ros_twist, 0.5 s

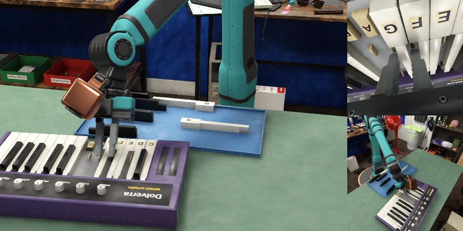R 723 -134 49, 52 13 -84, -24 97 0, 17. Camera 1556 345 660, -82 -31 -48, -35 94 -1

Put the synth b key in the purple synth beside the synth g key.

twist: {linear: {x: -0.093, y: 0.024, z: 0.064}, angular: {x: 0.00, y: 0.00, z: -0.30}}
gripper: {position: 0.017}
